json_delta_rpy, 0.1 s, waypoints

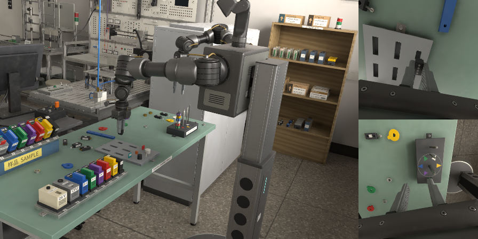R 504 -321 242, 0 0 -100, -97 -24 0, 39. L 596 103 85, 1 0 -100, 5 -100 0, 16. Base. Camera -518 1531 761, 45 -84 -31, -86 -50 9

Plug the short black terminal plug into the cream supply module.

{"right": {"position": {"x": -0.2, "y": 0.0, "z": 0.1}, "rotation": {"roll": 0.0, "pitch": -0.2, "yaw": 0.1}}, "left": {"position": {"x": -24.3, "y": 68.2, "z": 61.7}, "rotation": {"roll": 0.3, "pitch": 0.2, "yaw": -0.1}, "grip": 0.08}}
